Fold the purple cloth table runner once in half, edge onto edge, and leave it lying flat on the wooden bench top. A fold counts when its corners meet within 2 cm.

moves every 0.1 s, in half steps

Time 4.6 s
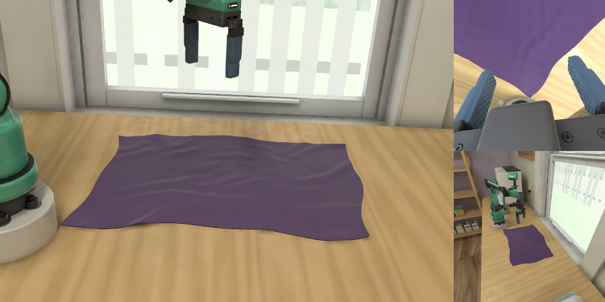C526 R496558434500600500569500428076

R500500500500500500460
R491506509500500500460
R477514521500500500460
R459524539
R446532553500500500466
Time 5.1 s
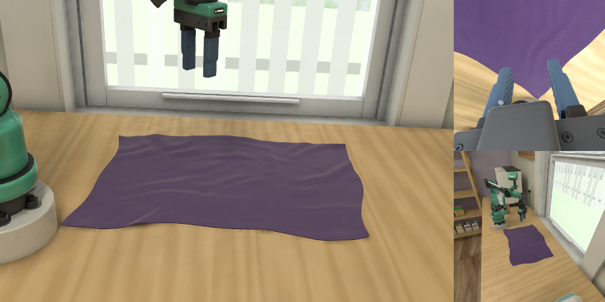C526 R490561440500600500569500428036

R438538559
R435542561
R437544560
R438544559
R440546558
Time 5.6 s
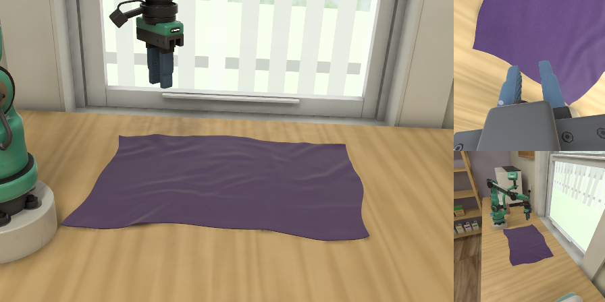C526 R474573456500600500569500428019

R442548557
R441554555
R443556555
R449554549
R459548539
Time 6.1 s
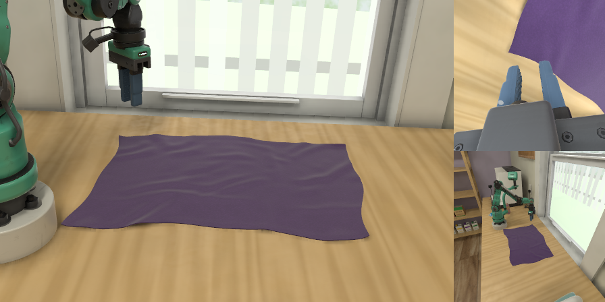C526 R460587470500600500569500428019

R472540528
R481530519
R488518511
hold
hold
R500502500500498500500
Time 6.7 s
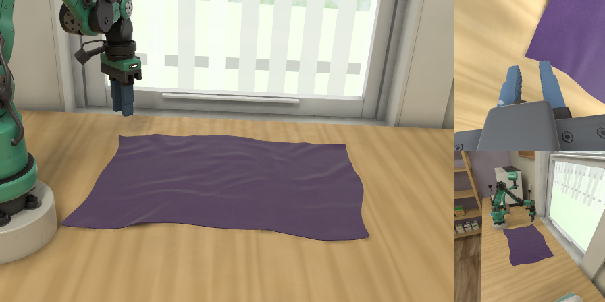C526 R456592473500600500569500428019

R497512499499496498500
R494526497498494496500
R493536495496492497500
R493542495496492497500
R496538497496494497500
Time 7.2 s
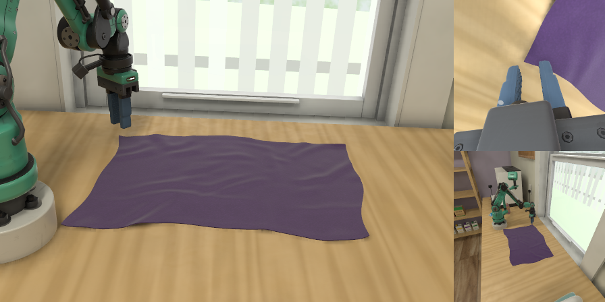C526 R455599472502600498573497432019

R497532499498496496500
R499524498499496498500
R500518500
R500510500
hold
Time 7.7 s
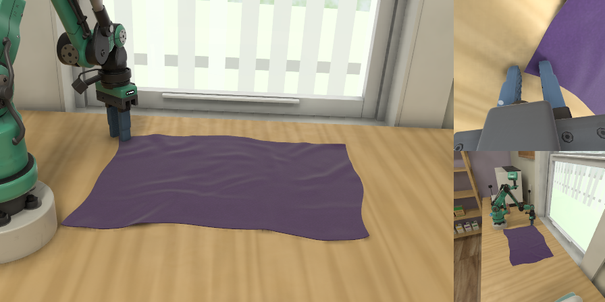C526 R454605472503600497575496434019

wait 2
R500504500500500500494
R502504499
hold
R505504497
R506502495500502500494
R506502495500500500496
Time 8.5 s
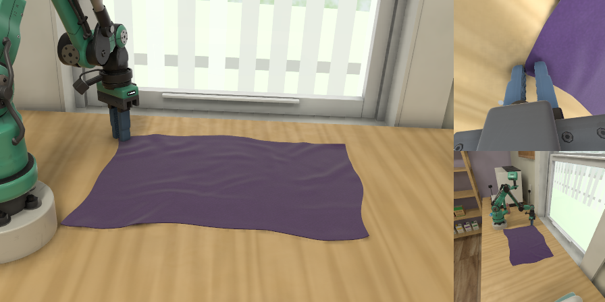C526 R455605471503600497575495434008

R506504495500500500497
R504504495500500500497
R505504497
R504504498500500500497
hold
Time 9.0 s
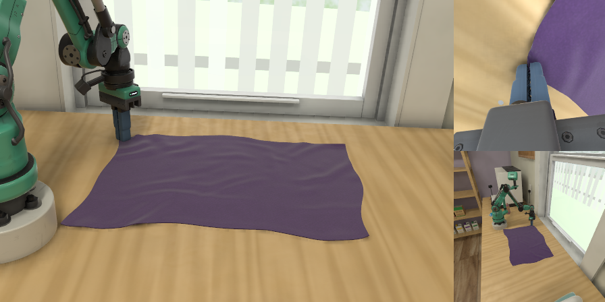C526 R456605471503600497575496434002

hold
R502504499500500500504
hold
hold
hold
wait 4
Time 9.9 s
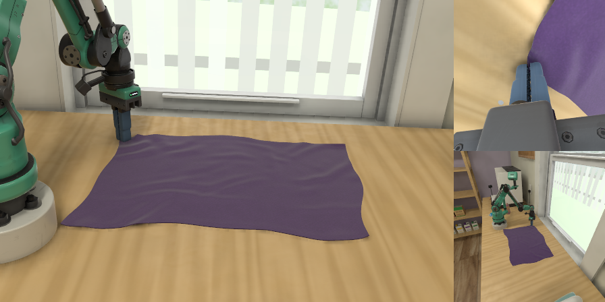C526 R456604470503600497575496434002

hold
hold
R500502500
R500500500
R505488502
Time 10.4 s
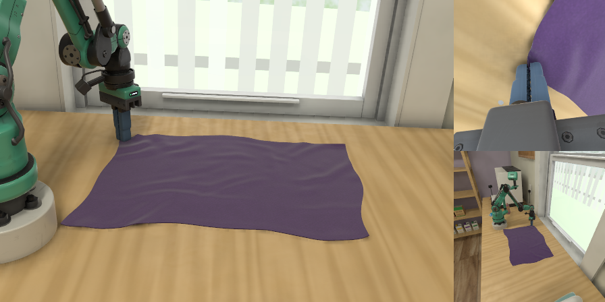C526 R456604471503600497575496434002

R512470505499498498500
R520450508500492496500
R530436509501486493500
R541426510501480488500
R554420513500478487500
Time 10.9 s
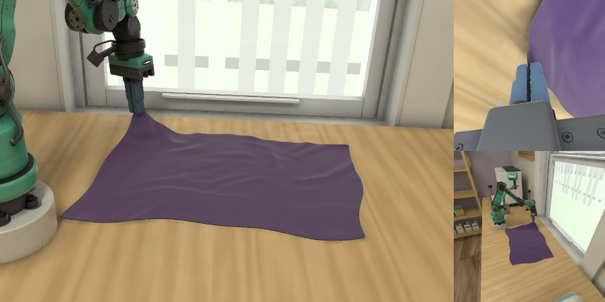C526 R464589473510599498581491443002

R565422512502476486500
R575432510502476486500
R583442509501476484500
R589452506499476485500
R595464505500476487500
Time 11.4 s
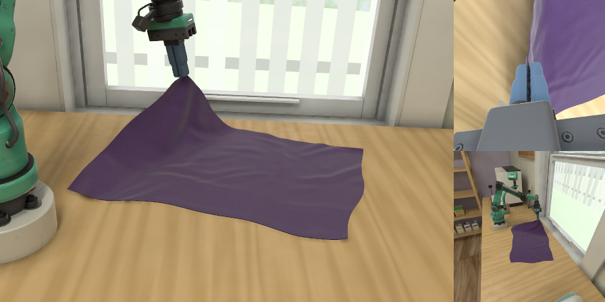C526 R485573475522597501590480461002

R598476501502476486500
R601486499502476486500
R602496497501476484500
R600508493499476485500
R599516491500476487500
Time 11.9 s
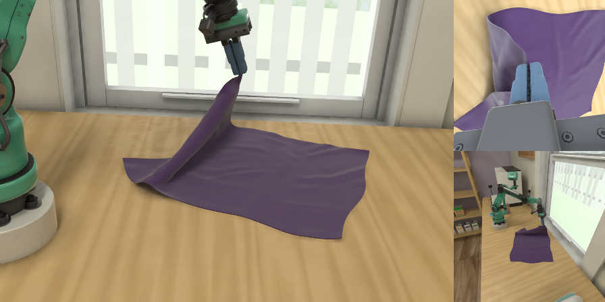C526 R511572474533594508593469481002

R598522490502478486500
R595530487502478486500
R591538484500476487500
R586542483500476487500
R585548481502476486500
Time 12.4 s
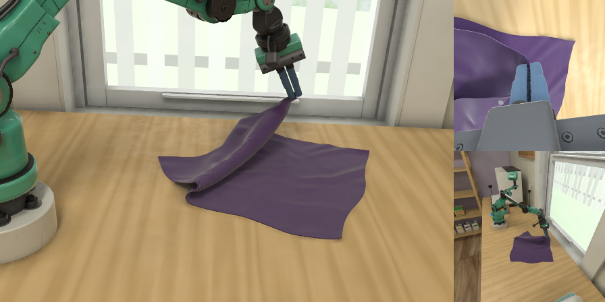C526 R536581470542589517591458501002

R579552479502478486500
R566548479500480487500
R552540482499484489500
R536532486499488494500
R524524490500492496500
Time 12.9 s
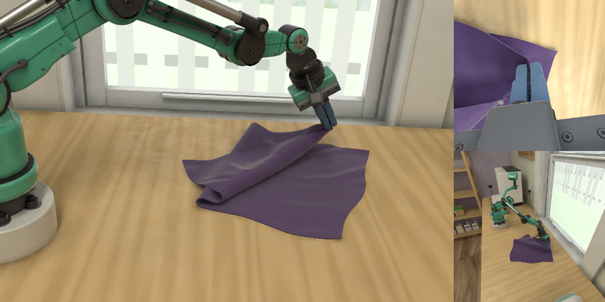C526 R550592465547585523585450514002

hold
R504502498
R500500500
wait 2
R512508498
R529516494
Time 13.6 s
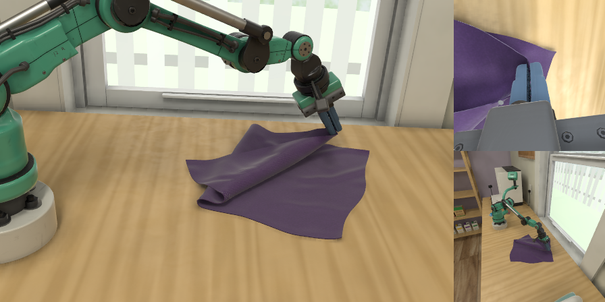C526 R553594465547585524585449515002

R538524491
R538524491
R532522492
R523516492
R512508496
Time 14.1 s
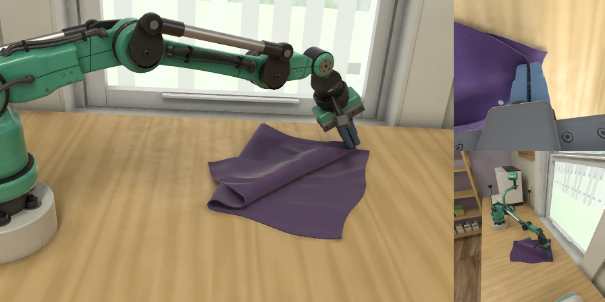C526 R561599462547585524585449515002

R504502498500500500524
R500500500
hold
hold
hold
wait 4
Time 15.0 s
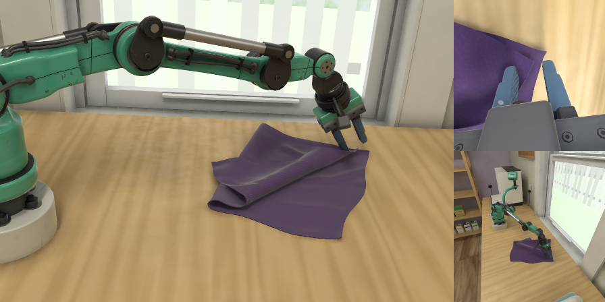C526 R561599462547585524585449515026

R493486499500500500497
R485472497501504502497
R469468493500512509500
R454472490498520514500
R439478487498524517500
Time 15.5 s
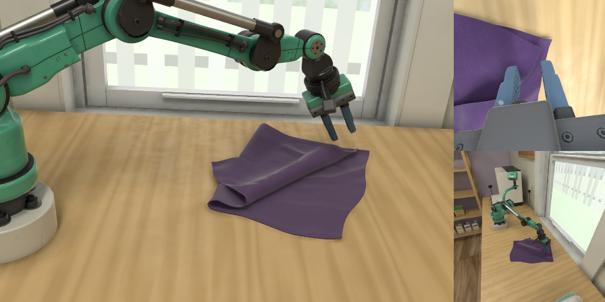C526 R553593461543588519589455506023

R432484486498528519500
R426486484499530521500
R425488485499530521500
R425490485499530521500
R425492485499528521500
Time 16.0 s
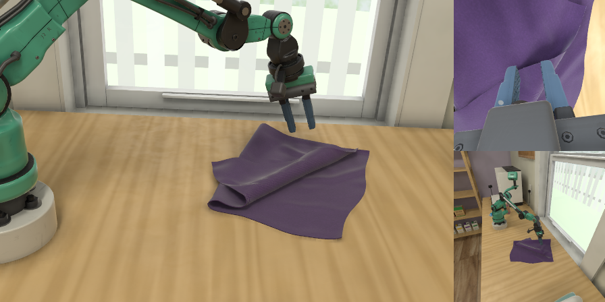C526 R534590457531595509594471482023

R426494484499528521500
R425496485498530522500
R425498485498530522500
R426500484499528521500
R426504484499528521500
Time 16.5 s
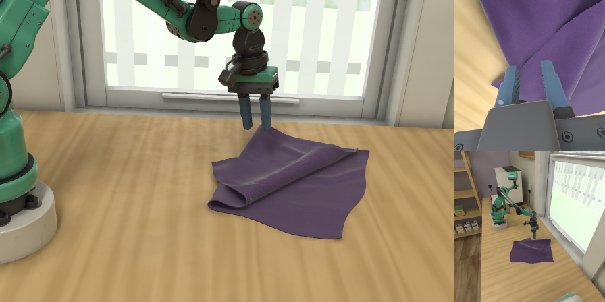C526 R514589453514599502590488458023

R429508485499528521500
R439510487500524518500
R449512488498520514500
R465512493498516510500
R476510497499512507500
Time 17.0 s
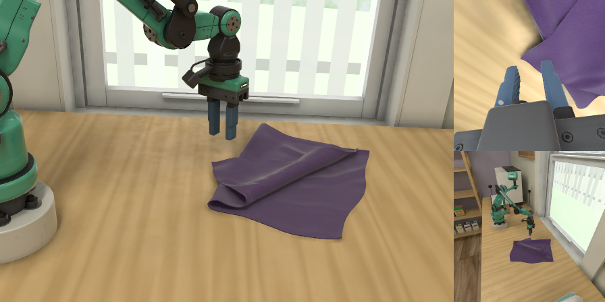C526 R501592450502600500581499441023

R487506498500506504500
hold
hold
hold
R499514498
R495528496
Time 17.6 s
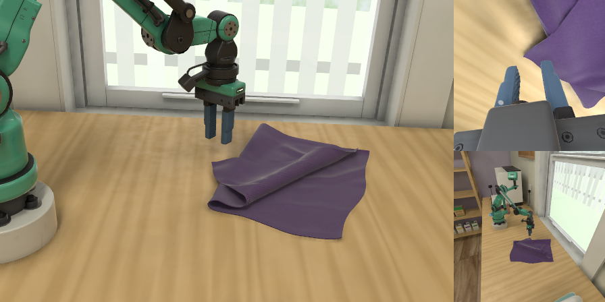C526 R500594450500600500580500440023

R495538494499502498500
R495542496499504498500
R496538497
R499532498499502498500
R499524498
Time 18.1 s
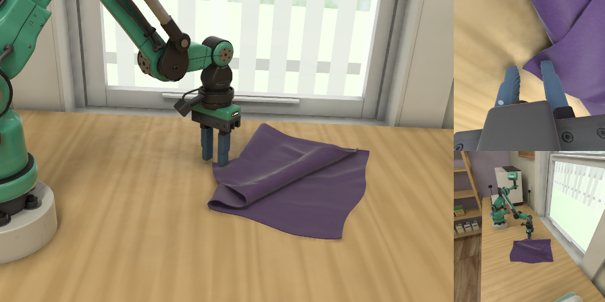C526 R499604449502600499579498438023

R500518500
R500510500
hold
hold
hold
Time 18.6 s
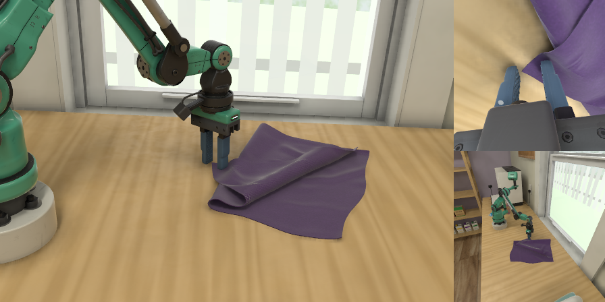C526 R499605449502600499579498438023

hold
hold
hold
hold
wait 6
R500508500501500502494
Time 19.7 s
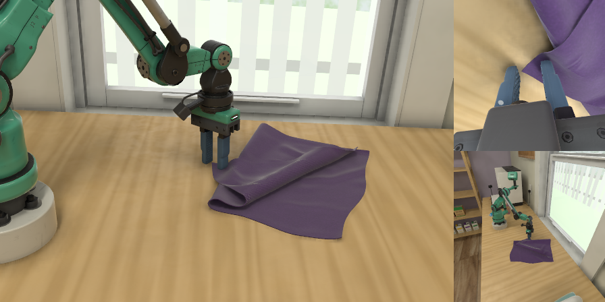C526 R499605449502600499579498438023

hold
R502506499
R505504497
R506502495500500500494
R506502495500500500500
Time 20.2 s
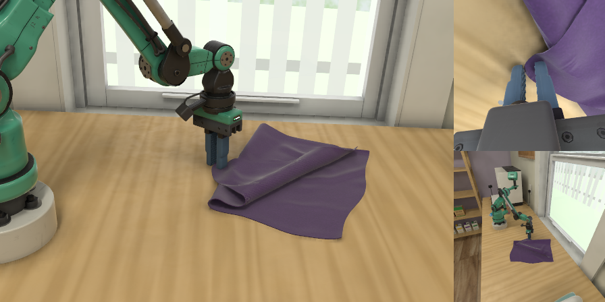C526 R500605448502600499579498438011

R506504495500500500497
R508504494
R507502496500500500497
hold
hold
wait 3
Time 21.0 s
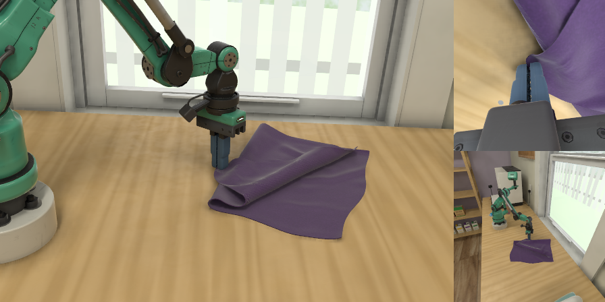C526 R501604447502600499579498438002

R509490495500502500500
R518476491500504500500
R531466482501508502500
R544462472501512502500
R558468459500516500500
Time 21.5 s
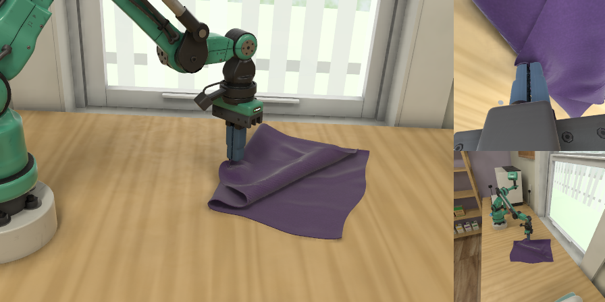C526 R508598442501600499574499433002

R568476449500518500500
R571486441500518500500
R570494435500520500500
R563500431500520500500
R561502426500520500500
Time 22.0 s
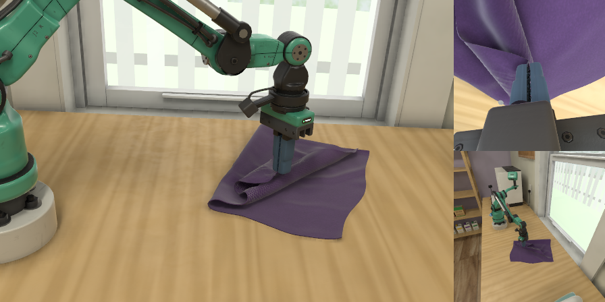C526 R526595426500600499561500421002

R555504424500518500500
R549506425500518500500
R540508430500516500500
R531506439500514500500
R520506456500510500500
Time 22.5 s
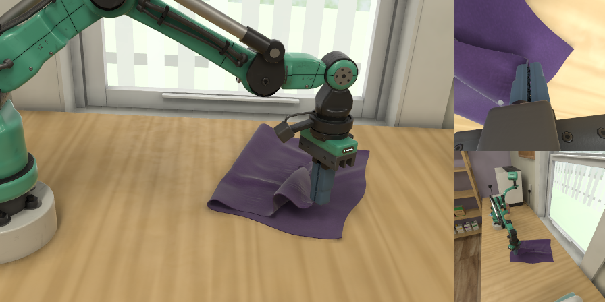C526 R537597408499600500550500413002

R514504470499506498500
R505502484499504498500
R502500495
hold
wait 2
R510510488
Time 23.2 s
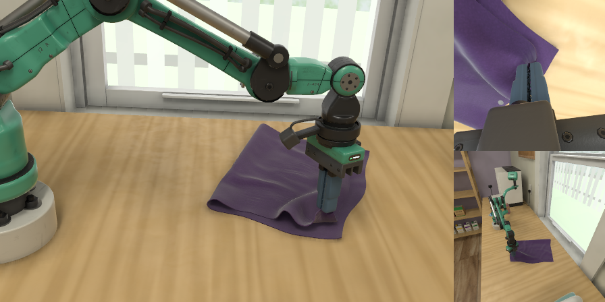C526 R538597405500600500547500412002

R520518478
R523520475
R517516480
R510510488
R503504496500500500524
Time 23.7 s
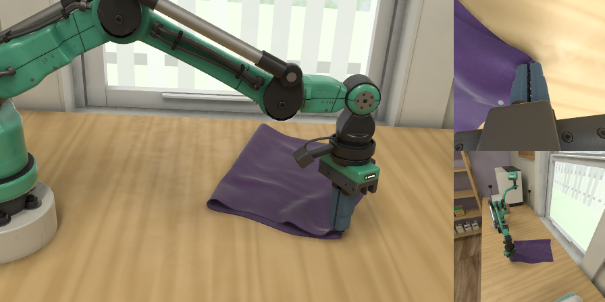C526 R542601400500600500547500412002

R500500500
hold
hold
hold
hold
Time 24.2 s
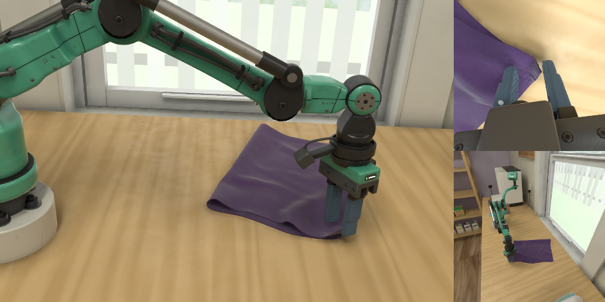C526 R542601400500600500547500412026

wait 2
R501482502500500500504
R501464506502504499534
R499450516501514497500
R499446523500524496540
R498440535502530495521
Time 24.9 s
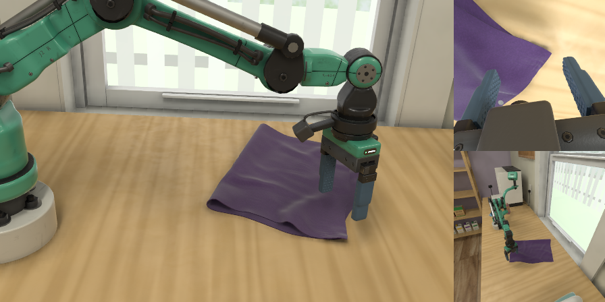C526 R542592403502600500539499408073

R497440542501534493500
R497442551501538493500
R497446556501538493500
R497450560501536493500
R496454563501536493500
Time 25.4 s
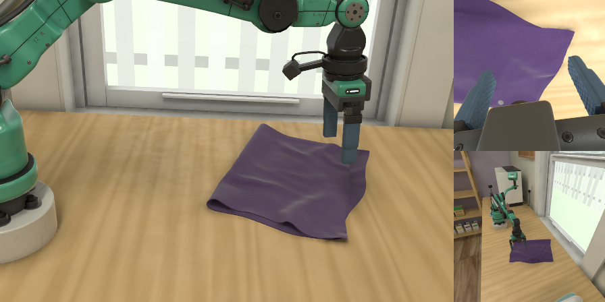C526 R541577416508600499508498400076

R497458567501538493500
R498464566501536493500
R497472560502532495500
R497480551502526495500
R500486538501518497500
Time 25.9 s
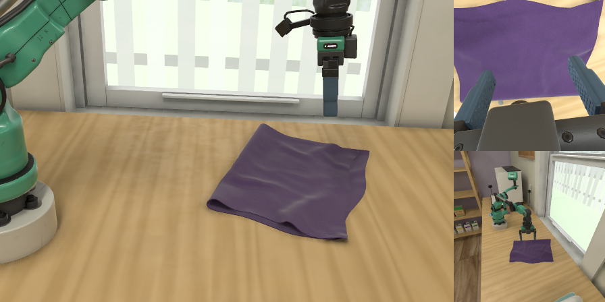C526 R541568432512599497478499402076

R500492527501512497500
R498496514501508497500
hold
hold
hold
R506508511501492497494
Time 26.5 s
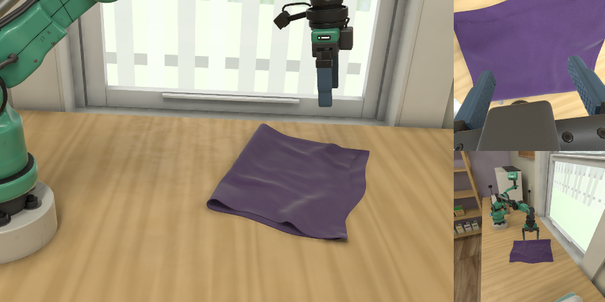C526 R541567436514599496472500404076

R511520521501484493500
R517530532501476488500
R520538539500470487494
R523542544502468486500
R523544544501466484494
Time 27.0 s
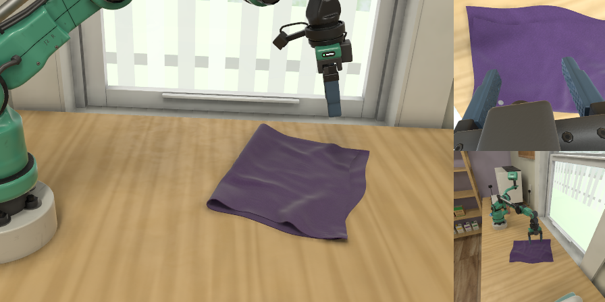C526 R545575444524597501493502400064

R522544543501466484500
R521544541501468484494
R521546541502468483500
R520548539502466483494
R518550536502466486500
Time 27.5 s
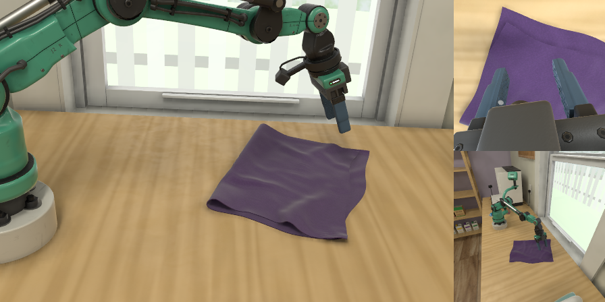C526 R551587455536592511523502403046

R517552532502470486494
R514552527501478488500
R510548520501486493494
R506542512
R503534505500498500494
